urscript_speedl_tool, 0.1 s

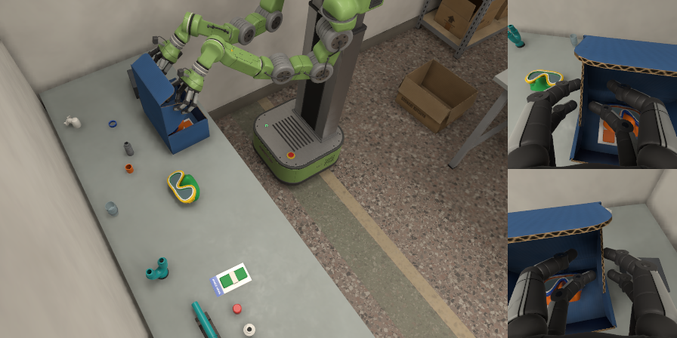R -396 1146 1196, -70 64 -33, -43 0 90, 33, tips 18 -28 146, 18 21 146, -18 31 146, -18 -2 144. L -281 1144 1018, -59 64 -50, -65 0 76, 33, tips 18 28 146, 18 -21 146, -18 -31 146, -18 2 144. Base. Camera 1378, 1 84 54, 100 -1 0

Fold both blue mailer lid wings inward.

speedl(in_tool([-0.005, -0.006, 0.001, 0.02, 0.05, 0.01]), a=5) # right
rq_move(239) # right
set_thumb([0.000, 0.027, -0.005]) # right
set_index([0.000, -0.025, -0.005]) # right
set_middle([0.000, -0.027, -0.009]) # right
set_ring([0.000, 0.024, -0.005]) # right
speedl(in_tool([-0.006, 0.004, 0.004, 0.00, 0.05, 0.01]), a=5) # left
rq_move(239) # left
set_thumb([0.000, -0.022, -0.005]) # left
set_index([0.000, 0.023, -0.004]) # left
set_middle([0.000, 0.026, -0.005]) # left
set_ring([0.000, -0.025, -0.007]) # left
set_base([0.000, 0.000, 0.00])
